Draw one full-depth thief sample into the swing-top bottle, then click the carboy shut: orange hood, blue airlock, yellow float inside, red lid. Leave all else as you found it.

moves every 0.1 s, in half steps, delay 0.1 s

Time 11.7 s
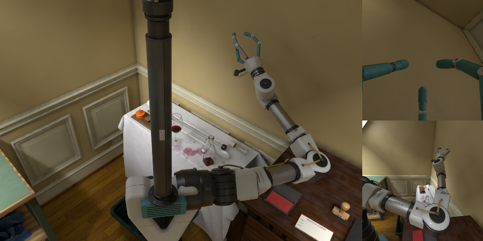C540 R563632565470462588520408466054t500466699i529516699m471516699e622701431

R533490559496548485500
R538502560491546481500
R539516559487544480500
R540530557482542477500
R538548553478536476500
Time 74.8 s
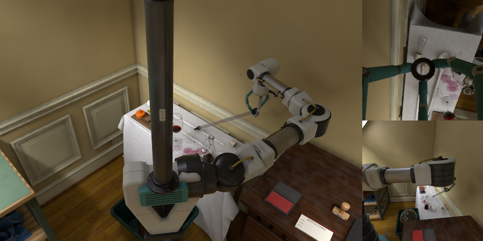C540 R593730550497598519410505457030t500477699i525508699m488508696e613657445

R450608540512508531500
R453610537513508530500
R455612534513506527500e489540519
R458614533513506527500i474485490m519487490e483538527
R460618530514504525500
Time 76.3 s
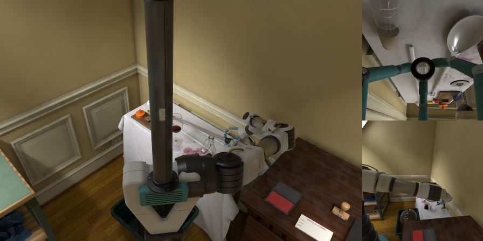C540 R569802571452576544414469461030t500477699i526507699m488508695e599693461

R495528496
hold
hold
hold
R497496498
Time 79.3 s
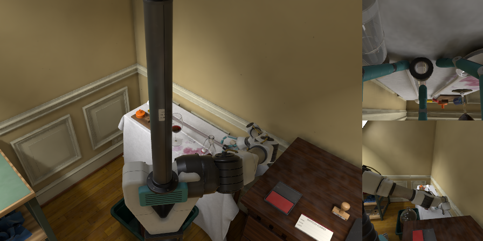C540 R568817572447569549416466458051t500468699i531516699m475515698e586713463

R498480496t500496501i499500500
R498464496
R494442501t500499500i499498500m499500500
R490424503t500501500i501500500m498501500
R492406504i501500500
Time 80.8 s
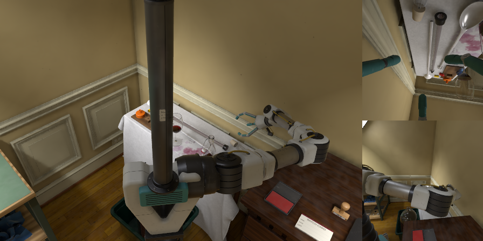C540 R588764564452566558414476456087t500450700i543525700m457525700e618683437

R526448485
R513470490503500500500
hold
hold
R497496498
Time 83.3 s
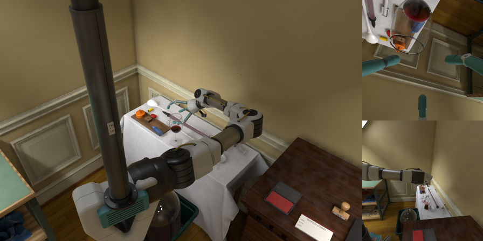C540 R482756575433565537438478425088t500450700i543525700m457525700e565679464

B496523540
B498514525
R504498501 B501506510
B507500504
B516497505
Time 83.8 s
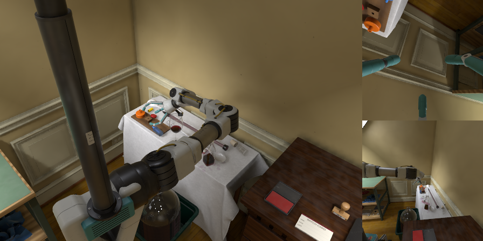C540 R454756571430565530446478419088t500450700i543525700m457525700e543679470

B528496511
B538495515
B548495519
B555494522
B562493525
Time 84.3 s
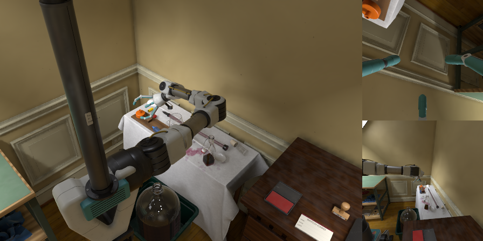C540 R435756587428564526450478416088t500450700i543525700m457525700e531679488

B567492528
B570491529
B572491529
B571491529
B569492529
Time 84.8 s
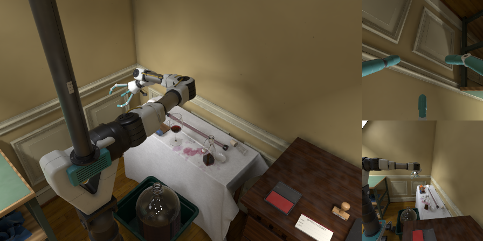C540 R394756615426565518459478412088t500450700i543525700m457525700e500679524

B565492527
B560493524
B552494521
B544495519
B534495515
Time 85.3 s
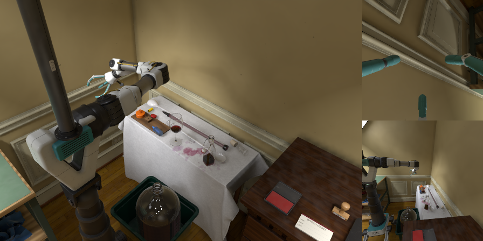C540 R355756636425565512467478408088t500450700i543525700m457525700e468679556

B524496510
B513498505
hold
hold
hold
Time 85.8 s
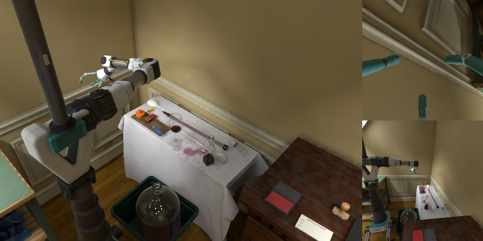C540 R344756641424565510469478407088t500450700i543525700m457525700e456679566

hold
hold
hold
hold
hold
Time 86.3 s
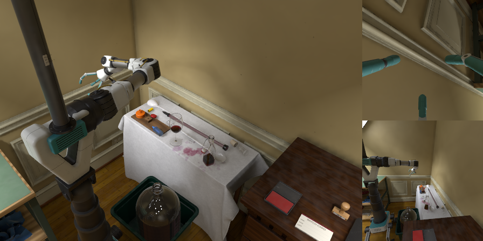C540 R344756641424564510469478407088t500450700i543525700m457525700e456679566

hold
R501500496e497512500
R501514496e498536499
R501534496e500562497
R501554496e500578497
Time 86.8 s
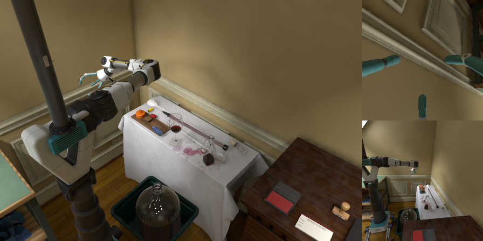C540 R344757641424565510469478407088t500450700i543525700m457525700e456680566

R501562496e498586499
R500562497e498586499
R500556497e498586499
R500550497e500582497
R501544496e500576497
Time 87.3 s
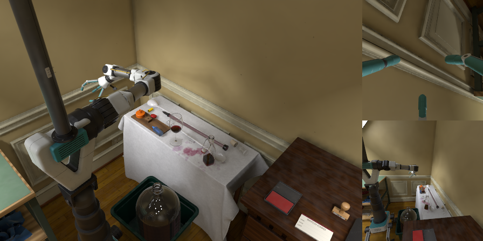C540 R344770640424565510469478407088t500450700i543525700m457525700e457696565

R501534496e502570497
Re502558497
R500504497
hold
hold
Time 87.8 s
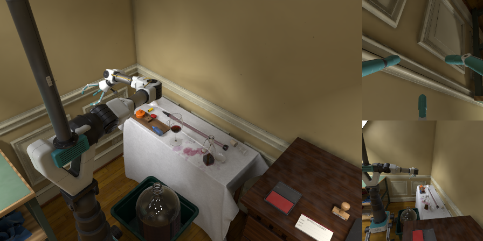C540 R344776640424565510469478407088t500450700i543525700m457525700e458708564

hold
hold
R520498497502498494500
R542498497506494489500
R577500500507490480500
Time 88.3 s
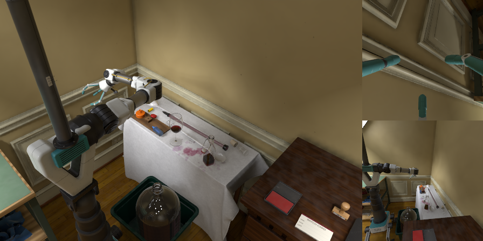C540 R345776640425566510469479407088t500450700i543525700m457525700e459708564

R604502500509486474500
R629504501512484467500
R645506503514480461500
R653506501514480458500
R653506501514478458500
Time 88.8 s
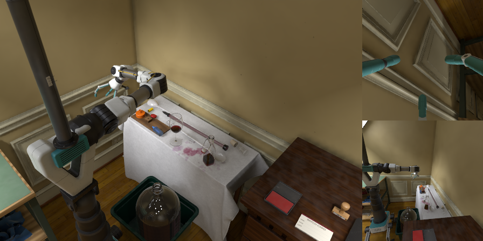C540 R370778641439579508476492403088t500450700i543525700m457525700e465697562

R645508505514480458500
R634508507515478456500
R619508514515480456500
R610508516515478456500
R602510520515480456500
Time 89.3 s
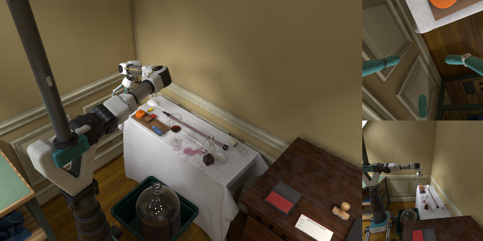C540 R399782642464593509491506401088t500450700i543525700m457525700e470685559

R595510523517480457500
R589512524517480457500
R584516525515480459500
R575536520513482462500
R563558516511484468500
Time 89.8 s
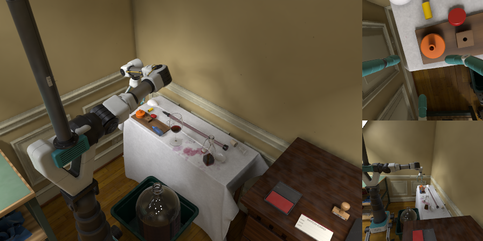C540 R421785648491598515509516402088t500450700i543525700m457525700e470684559

R541578508508490479500
R524584505
R508572499
R502554497
R500530497
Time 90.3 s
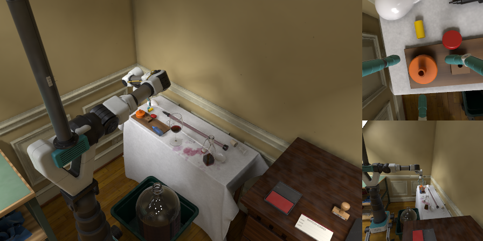C540 R428801650502598519516518403088t500450700i543525700m457525700e468692560

R500512497
hold
hold
hold
R492514497500498500500
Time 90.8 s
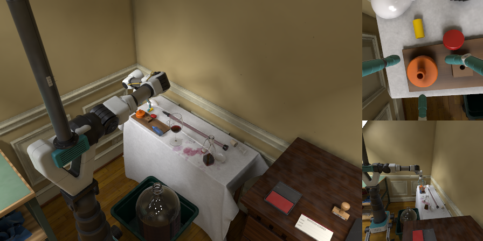C540 R428804650502598519516519403088t500450700i543525700m457525700e468695561

R485532497
R482550497
R487552498
R492548497
R497538498
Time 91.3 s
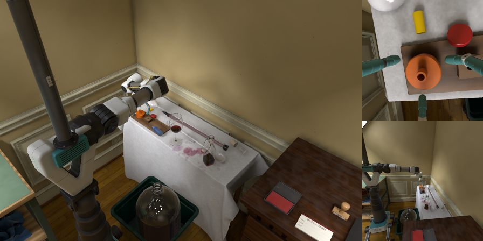C540 R426811650502598519517518403088t500450700i543525700m457525700e466701561

R500524497
R500510497
hold
Rt500503500i498498500m503499500
Rt500508500i493496500m507496500
